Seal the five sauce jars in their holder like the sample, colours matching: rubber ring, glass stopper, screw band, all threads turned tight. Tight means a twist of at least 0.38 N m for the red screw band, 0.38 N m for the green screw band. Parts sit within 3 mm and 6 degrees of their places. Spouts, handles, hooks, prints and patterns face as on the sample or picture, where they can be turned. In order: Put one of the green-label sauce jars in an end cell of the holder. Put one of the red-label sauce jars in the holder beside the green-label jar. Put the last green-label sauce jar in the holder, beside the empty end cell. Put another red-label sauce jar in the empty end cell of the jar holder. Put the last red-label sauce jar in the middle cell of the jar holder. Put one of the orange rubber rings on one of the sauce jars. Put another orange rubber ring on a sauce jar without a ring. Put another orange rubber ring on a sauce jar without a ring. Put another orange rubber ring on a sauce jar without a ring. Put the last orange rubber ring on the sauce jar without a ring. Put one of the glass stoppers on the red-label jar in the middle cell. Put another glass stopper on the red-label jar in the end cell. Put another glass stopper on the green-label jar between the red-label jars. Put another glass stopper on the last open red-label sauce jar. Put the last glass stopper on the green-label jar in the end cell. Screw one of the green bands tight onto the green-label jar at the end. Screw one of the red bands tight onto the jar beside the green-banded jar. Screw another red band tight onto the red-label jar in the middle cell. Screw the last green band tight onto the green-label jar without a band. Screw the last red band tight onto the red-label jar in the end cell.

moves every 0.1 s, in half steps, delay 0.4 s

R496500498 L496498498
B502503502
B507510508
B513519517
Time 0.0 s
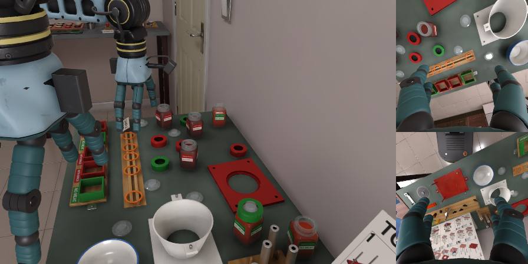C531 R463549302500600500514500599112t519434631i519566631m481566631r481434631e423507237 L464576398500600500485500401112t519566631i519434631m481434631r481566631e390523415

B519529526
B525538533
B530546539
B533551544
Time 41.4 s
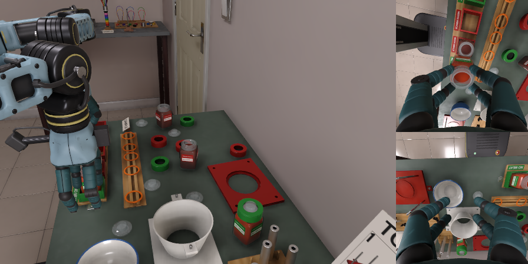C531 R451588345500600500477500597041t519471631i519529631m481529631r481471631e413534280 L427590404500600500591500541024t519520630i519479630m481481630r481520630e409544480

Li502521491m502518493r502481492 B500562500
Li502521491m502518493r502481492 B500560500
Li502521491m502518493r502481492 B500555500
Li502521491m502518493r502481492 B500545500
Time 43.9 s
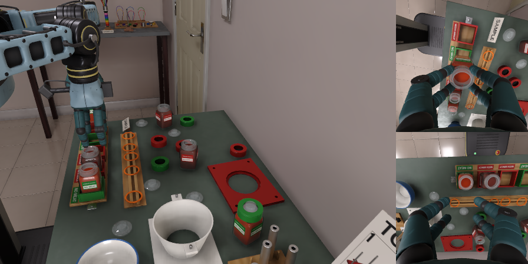C531 R439588393500600500477500597041t519471631i519529631m481529631r481471631e401534327 L415590452500600500591500541024t518520630i519479630m481480630r481520630e397544526

L497558501i503521491m503519493r503481492
L497540501i503521491m503519493r503481492
L497522501i503521491m503519492r503481492
Li503521491m503519492r503481492
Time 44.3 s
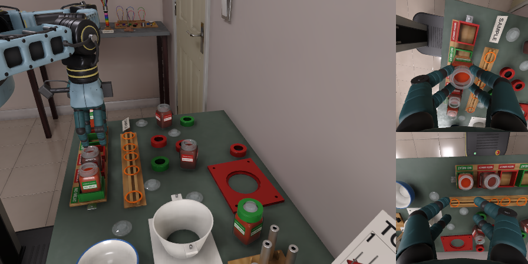C531 R439588393500600500477500597041t519471631i519529631m481529631r481471631e401534327 L415597452500600500591500541024t518520630i519479630m481480630r481520630e397548527

Li503521491m503519492r503481492
Li503521491m503519492r503481492
Li503521491m503519492r503481492
Li503521491m503519492r503481492
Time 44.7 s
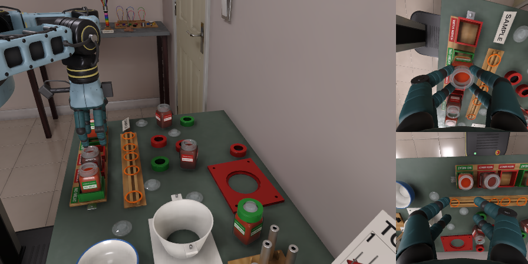C531 R439588393500600500477500597041t519471631i519529631m481529631r481471631e401534327 L415604452500600500591500541024t518520630i519479630m481480630r481520630e397551527

L497500501500502500500i503521491m503519492r503481492
L498504504500508500500i503521491m503519492r503481492
L498510504503512499500i503521491m503519492r503481492
L498512504503512499500i503521491m503519492r503481492
L499512502i503521491m503519492r503481492
L497512501500504500500i503521491m503519492r503481492
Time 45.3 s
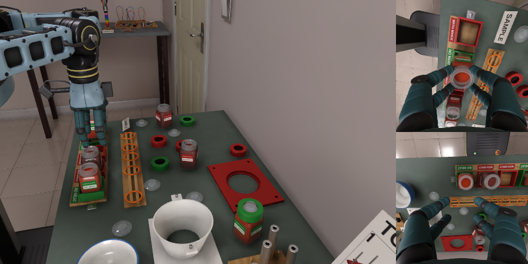C531 R439588393500600500477500597041t519471631i519529631m481529631r481471631e401534327 L415605453500600500591500541024t518520630i519479630m481480630r481520630e397551527

L497514501i503521491m503519492r503481492
L497514501t499489496i503521491m503519492r503481492
L496514503i503521491m503519492r503481492
L499514502i503521491m503519492r503481492
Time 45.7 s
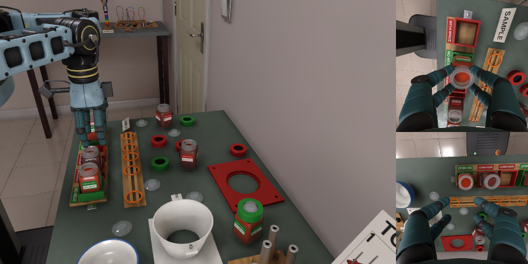C531 R439588393500600500477500597041t519471631i519529631m481529631r481471631e401534327 L416607453500600501593500536024t518520630i519479630m481480630r481520630e397552526

L497514501i503521491m503518493r503481492
L497514501i503521491m503518493r503481492
L497514501i503521491m503518493r503481492
L496514503i503521491m503518493r503481492
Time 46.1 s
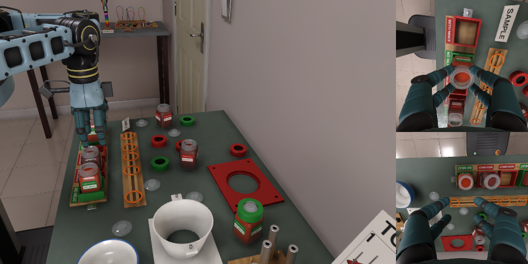C531 R439588393500600500477500597041t519471631i519529631m481529631r481471631e401534327 L416609453500600501594500535025t518520630i519479630m481481630r481520630e397553527

L496510503i503521491m503518493r503481492
Li503521491m503518493r503481492
L497502501i503521491m503518493r503481492
Li503521491m503518493r503481492
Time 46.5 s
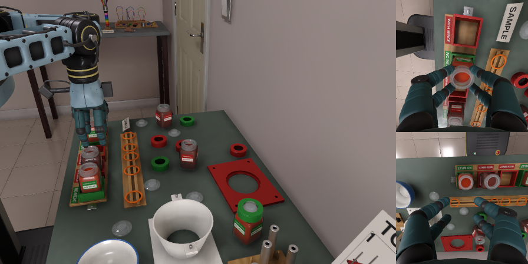C531 R439588393500600500477500597041t519471631i519529631m481529631r481471631e401534327 L416612453500600501594500535025t518520630i519479630m481480630r481520630e397554526

Li503521491m503518493r503481492
L499500502i503521491m503518493r503481492
Li503521491m503518493r503481492
Lt500494499i502511497m502510497r502490497
Lt501500500i500501500m500501500r500501500
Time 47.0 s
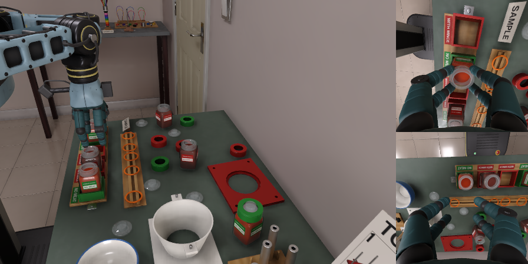C531 R439588393500600500477500597041t519471631i519529631m481529631r481471631e401534327 L415613453500600501594500535025t518520630i519479630m481480630r481520630e397555527

L499488502498500499500t500502500i500498500m500498500r500502500
L501470503498498499500t499504500i500496500m500496500r500504500
L518456513498496499500t499506500i500495500m500494500r500506500
L547450535500490500500t500506501i500494500m500493501r500506501
L577460556500486500500i500496500m500495501
L599472571500484500500
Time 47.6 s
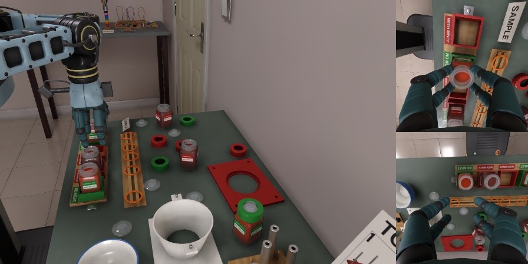C531 R439588393500600500477500597041t519471631i519529631m481529631r481471631e401534327 L416612453500600500594500535029t519522630i519477631m481478630r481522630e397554527

L609482577500484500500
L612488580500484500500
L614492581500482500500
L614492581501482498500
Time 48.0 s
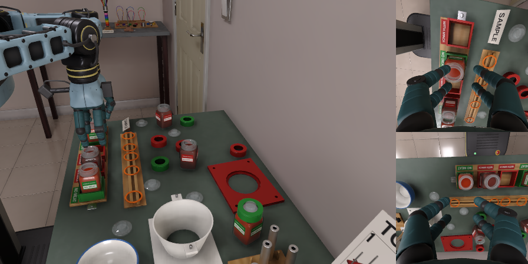C531 R439588393500600500477500597041t519471631i519529631m481529631r481471631e401534327 L423605458500600500592500540041t519528631i519471631m481472631r481528631e395551530

L614494581501482498500
L614496581501482498500
L608500578501484498500
L599504571502486496500
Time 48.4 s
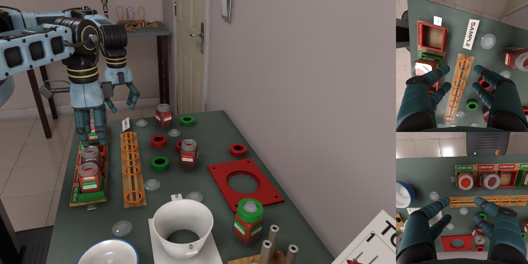C531 R439588393500600500477500597041t519471631i519529631m481529631r481471631e401534327 L439604468499600499588501547041t519529631i519471631m481472631r481528631e395551531

L581508558502488496500
L556514544
L535516529
hold
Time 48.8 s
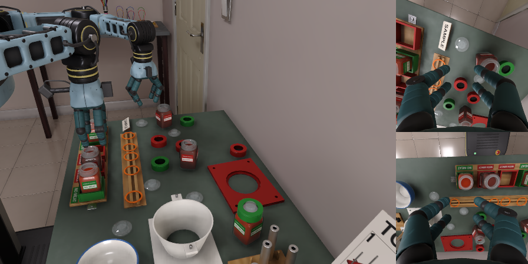C531 R439588393500600500477500597041t519471631i519529631m481529631r481471631e401534327 L459603482498600499583502556042t519529631i519471631m481472631r481528631e397550526

hold
hold
hold
hold
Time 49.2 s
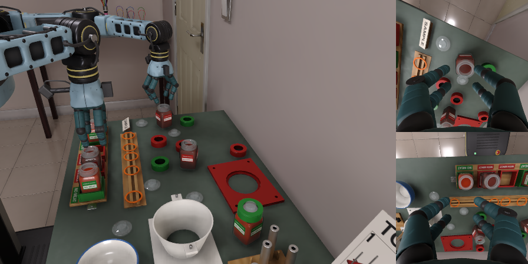C531 R439588393500600500477500597041t519471631i519529631m481529631r481471631e401534327 L468605488499600500580501559042t519529631i519471631m481472631r481528631e399551521

L498512499
L498526499
L498540499
L497546501
L497540501
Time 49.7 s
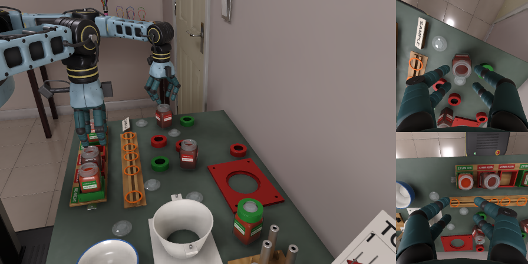C531 R439588393500600500477500597041t519471631i519529631m481529631r481471631e401534327 L469606489500600500580500559042t519529631i519471631m481472631r481528631e399551521

L497528501
hold
L497506501
hold
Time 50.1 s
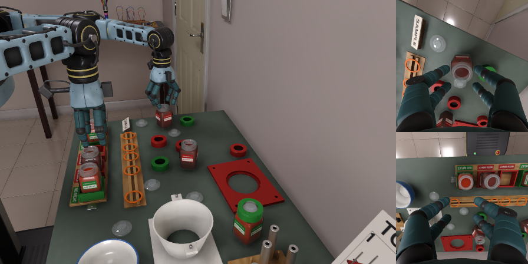C531 R439588393500600500477500597041t519471631i519529631m481529631r481471631e401534327 L469612488500600500580500560042t519529631i519471631m481472631r481528631e399554521

hold
hold
Lt500494500i500505500m500506500r500494500
Lt500488500i500511500m500512500r500488500
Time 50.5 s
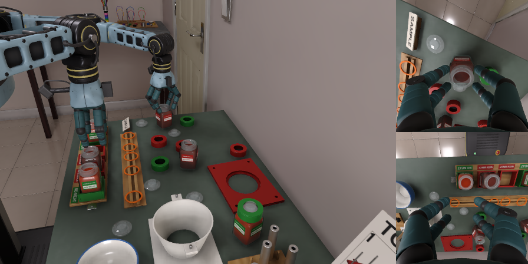C531 R439588393500600500477500597041t519471631i519529631m481529631r481471631e401534327 L469615488500600500580500560042t519529631i519471631m481472631r481528631e399555520

Lt500489500i500511500
Lt500499500i500506500m500505500r500495500
Lt500496499i500504499m500505499r500496499
Lt500489496i500514495m500514495r500487495
Lt500483493i500522491m500522490r500478490
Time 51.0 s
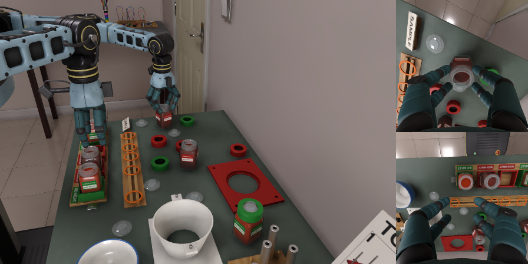C531 R439588393500600500477500597041t519471631i519529631m481529631r481471631e401534327 L469615488500600500580500560029t519522632i519477631m481478631r481521631e399555521

Lt500482493i500524490m500525489r500475489
L497496501i500524490
L496482500t499484494m500525489r500478491
L487464498501504498500t499486495i500521492m500522491r500482493
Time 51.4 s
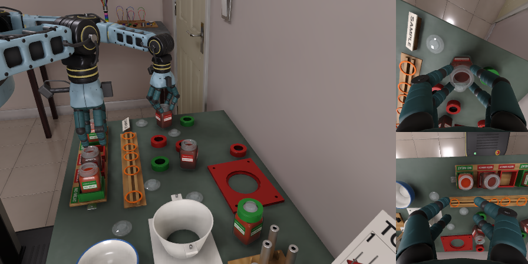C531 R439588393500600500477500597041t519471631i519529631m481529631r481471631e401534327 L469615488500600500580500560026t519520631i519478631m481479631r481520631e399555521

L460446491501510498500t499488496i500519493m500518493r500485494
L427440481501516498500t499486495i500521492m500520492r500482493
L397448473500520500500t499485494i500524490m500522490r500480491
L381462470500524500500t499484494i500525490m500523490r500479491
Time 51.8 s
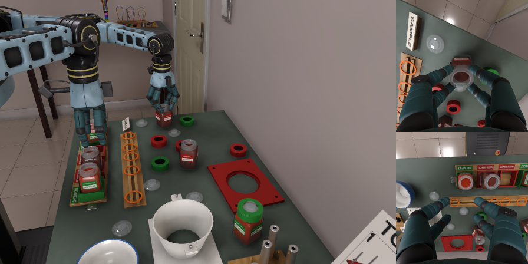C531 R439588393500600500477500597041t519471631i519529631m481529631r481471631e401534327 L469614488500600500580500559025t520519631i519478631m481481631r481518630e399555521

L373476468499524502500
L369484466499524502500
L368488465499524502500
L366488465499524502500
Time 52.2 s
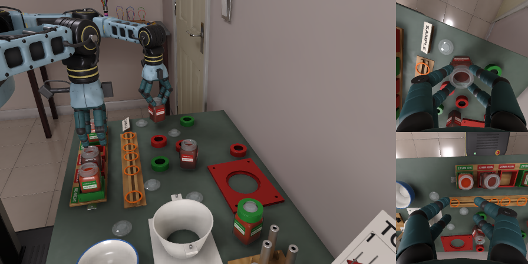C531 R439588393500600500477500597041t519471631i519529631m481529631r481471631e401534327 L459606485501600500585499553025t520519631i519478631m481481631r481518631e395551531

L366490465501524503500
L368492465501524503500e478494527
L377498468501522503500e483494521
L392504471498520504500
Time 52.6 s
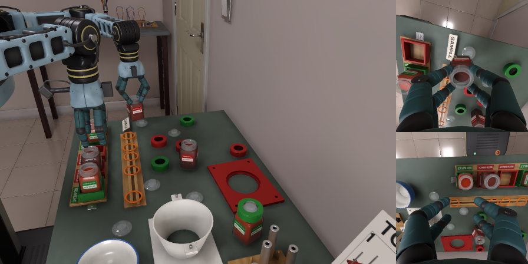C531 R439588393500600500477500597041t519471631i519529631m481529631r481471631e401534327 L439603480502600500591498541025t520519631i519478631m481481631r481518631e389551540

L417510479498514504500
L440514486
L466512492
hold
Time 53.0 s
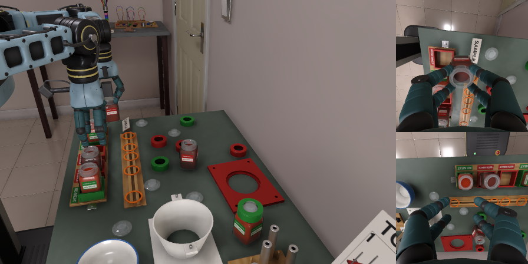C531 R439588393500600500477500597041t519471631i519529631m481529631r481471631e401534327 L420602475502600501595498530025t520519631i519478631m481481631r481518631e385550544

L492502498
hold
hold
hold
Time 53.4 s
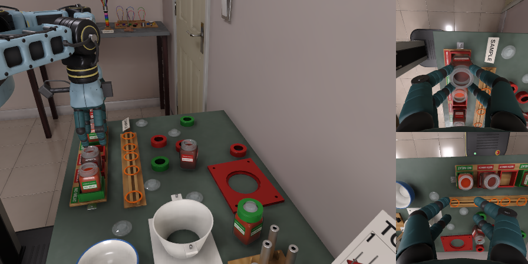C531 R439588393500600500477500597041t519471631i519529631m481529631r481471631e401534327 L411605472500600500597500526025t520519631i519478631m481481631r481518631e385551544

Li501525489m501523490r501479491
L500502500500504500500
L500508500501506498500
L500512500
L500514500500504500500
L498514499500502500500
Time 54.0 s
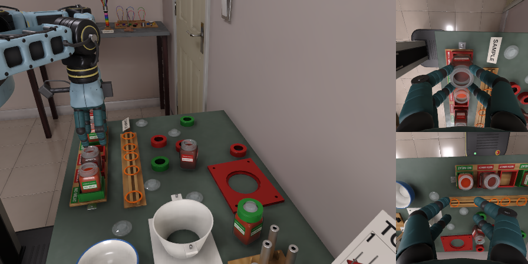C531 R439588393500600500477500597041t519471631i519529631m481529631r481471631e401534327 L411605472500600500597500525025t520519631i519478631m481481631r481518631e385551544

L497514501
L497514501
L497514501
L497514501i501525489m501523490r501479491
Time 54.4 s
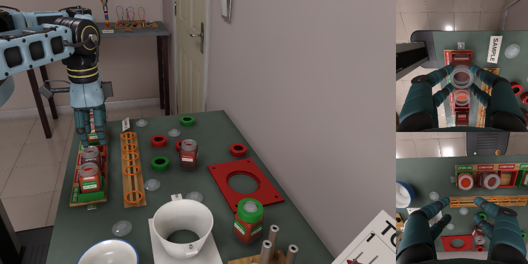C531 R439588393500600500477500597041t519471631i519529631m481529631r481471631e401534327 L411607472500600500597500523025t520519631i519478631m481481631r481518631e385552544

L497512501i501525489m501523490r501479491
L497512501i501525489m501523490r501479491
L497512501i501525489m501523490r501479491
L497514501i501525489m501523490r502479491
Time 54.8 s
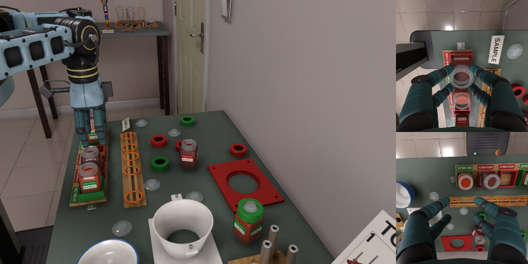C531 R439588393500600500477500597041t519471631i519529631m481529631r481471631e401534327 L411610472500600500597500522025t520519631i519478631m481481631r481518631e385553544

L497512501i502525489m502523490r502479491
Li502525489m502523490r502479491
Lt498484494i502525489m502523490r502479491
Li502525489m502523490r502479491
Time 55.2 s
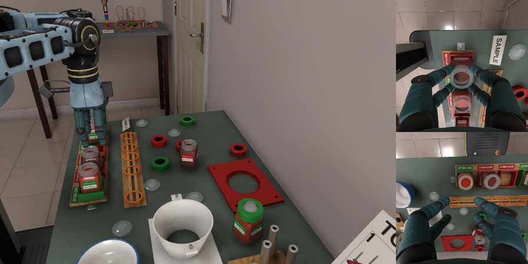C531 R439588393500600500477500597041t519471631i519529631m481529631r481471631e401534327 L411612472500600500597500522025t520519631i519478631m481481631r481518631e385554544

Li502525489m502523490r502479491
L497498501i502525489m502523490r502479491
Li502525489m502523490r502479491
Li502525489m502523490r502479491
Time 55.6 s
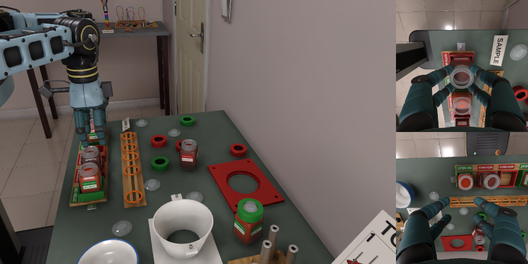C531 R439588393500600500477500597041t519471631i519529631m481529631r481471631e401534327 L411613472500600500597500523025t519520631i519478631m481481630r481518631e385555544

Li502525489m502523490r502479491
Li502525488m502523490r502479491
L498498499i502525488m502523490r502479491
R511502510500502500500 Lt499492497i501513495m501512496r501489496
R535510524500508500500 Lt500499500i500500501m500499500r500499500
R565518544500514500500 L499486502t500502500i500498500m500498500r500502500
R592524561501520498500 L498468504t500504500i500496500m500496500r500504500
R609528572501522498500e580464596 L497446523t500508500i500493500m500493500r500509500
R617530578501524498500e583472608 L492432556t499508500i500493500m500492500r500509500
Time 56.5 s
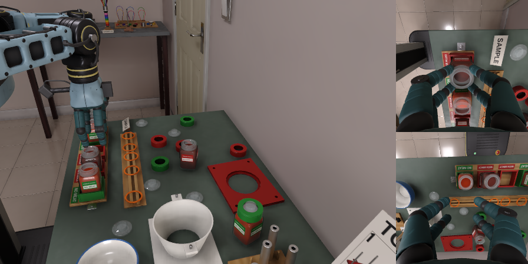C531 R439588393500600500478500597041t519471631i519529631m481529631r481471631e401533327 L411613472500600500597500522025t519520631i519478631m481481630r481518631e385555544

R621532580501524498500e579486615 L489428590t500505500i500497500m500495500r500506500
R622532583502526496500e575500622 L485430615t500501500
R622532583500526496500 L485438629
R623534581500526496500 L485442633
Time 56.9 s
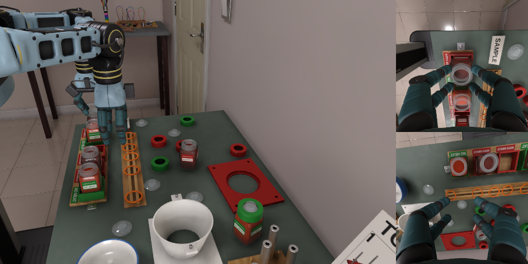C531 R454592402499600500488500599041t519471631i519529631m481529631r481471631e414527341 L411608473501600500597499522038t519526631i519473631m481474631r481524631e383552546

R616536576502524496500 L484444635
R606538570502522496500 L484446635
R584538555502518496500 L484452631
R558536540 L484460622
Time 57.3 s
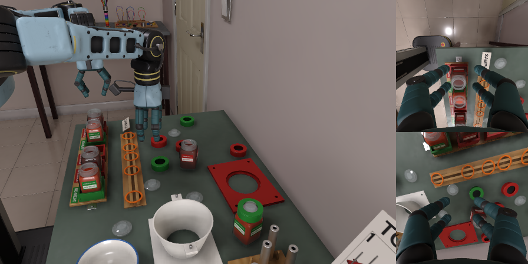C531 R473597414499600499501501600041t519471631i519529631m481529631r481471631e425528360 L410597491501600500597499522042t519529631i519470631m481471631r481529631e368548557

R535528524 L485472602
R519518512 L489488577
L492498547
L496502525
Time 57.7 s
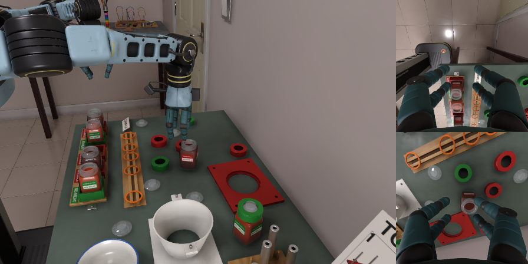C531 R489602425499600500512501599041t519471631i519529631m481529631r481471631e431536378 L408589511501600499597499522042t519529631i519470631m481471631r481529631e351547564

L497502510502500501500
hold
hold
hold
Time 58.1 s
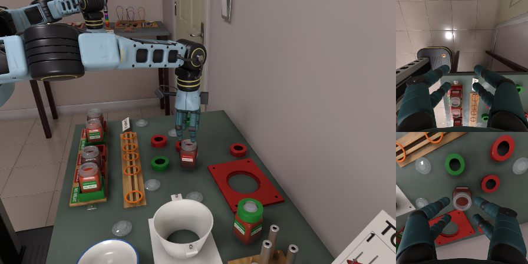C531 R493605427500600500514500599041t519471631i519529631m481529631r481471631e432539381 L406587523501600500597500522042t519529631i519470631m481471631r481529631e344547565

hold
hold
L499498497
L500498496
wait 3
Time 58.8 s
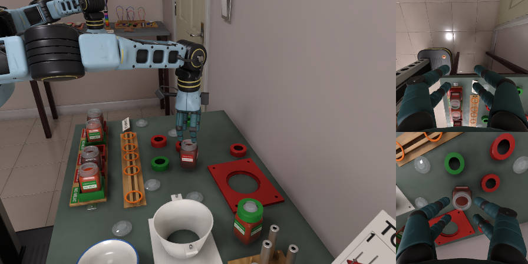C531 R493606427500600500514500599041t519471631i519529631m481529631r481471631e432539381 L406588524500600500597500522042t519529631i519470631m481471631r481529631e343547565

hold
R496512498
R497526496
R497542496e504516511
R499546497
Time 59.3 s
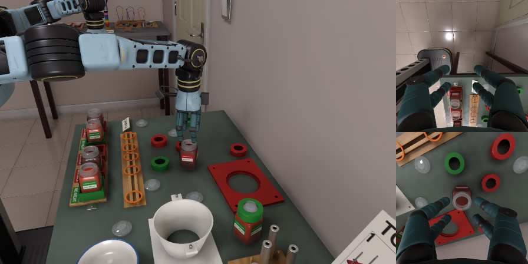C531 R493606427500600500514500599041t519471631i519529631m481529631r481471631e432539381 L406587524500600500597500522042t519529631i519470631m481471631r481529631e344547565

R498540499
R496528498
R496516498500500500500 L498498499
hold
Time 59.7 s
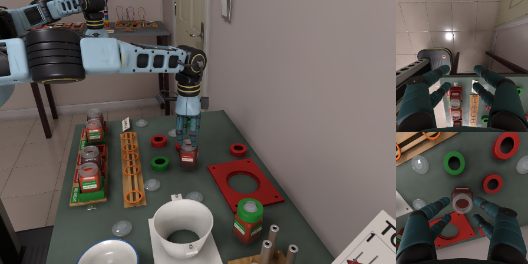C531 R493611427500600500514500599041t519471631i519529631m481529631r481471631e432540382 L406587524500600500597500522042t519529631i519470631m481471631r481529631e344547565

hold
hold
hold
Rt500512500i500488500m500488500r500512500
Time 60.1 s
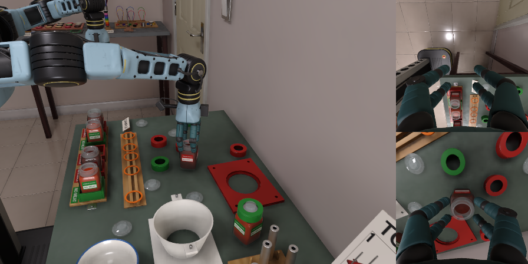C531 R493614427500600500514500599041t519471631i519529631m481529631r481471631e432542382 L406587524500600500597500522042t519529631i519470631m481471631r481529631e344547565

hold
Rt500503500i500497500m500497500r500503500
Rt500504498i500492497m500492497r500507497
Rt500510495i500483493m500483493r500517493
Rt500511496
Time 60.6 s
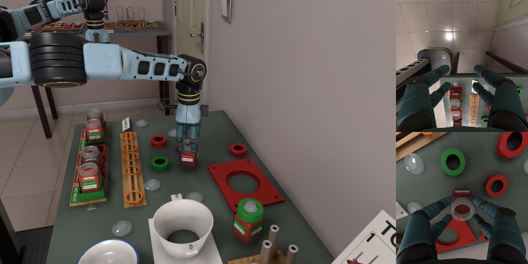C531 R493615427500600500514500599027t519479632i519522632m481522632r481478631e432542383 L406587524500600500597500522042t519529631i519470631m481471631r481529631e344547565

R496486498r500515495
R495466497500498500500
R476442499500494500500
R445422502500488500500
R410418506500484500500t499511496i500482493m500482493r500518493e480430437
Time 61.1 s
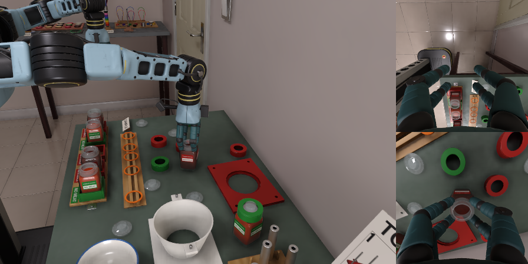C531 R493615427500600500514500599024t519480630i519521631m481521630r481479631e432542382 L407587524500600500597500522042t519529631i519470631m481471631r481529631e344547565

R380430507500480500500t499512496i500480492m500480492r500520492e476432428
R361448509500480500500t499513495i500478491m500478491r500523491e471440428
R352464509500480500500e470450434
R350472510501480503500e472460444
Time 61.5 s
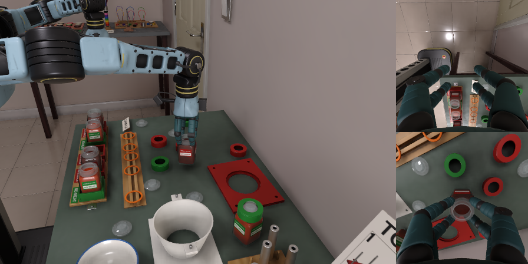C531 R489607427500600500510500599024t519480630i519520631m481521630r481479631e431535376 L407587524500600500597500522042t519529631i519470631m481471631r481529631e344547565

R347476511501480503500e474466454
R345478510501478503500e474468462
R345478510499478502500e477470471
R348484509499478502500e480474481
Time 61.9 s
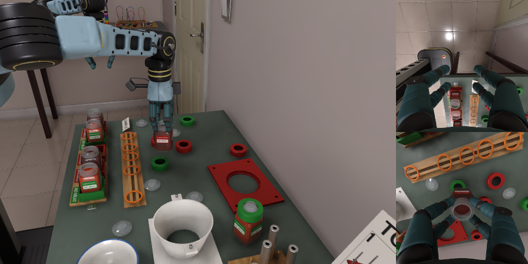C531 R469599429501600500500500600023t519481630i519520630m481520630r481480630e426526365 L406587524500600500597500522042t519529631i519470631m481471631r481529631e344547565

R348492509499478502500e485478490
R360512508501480503500e493486501
R381534506501482503500e501496512
R412550506501486503500e509504518
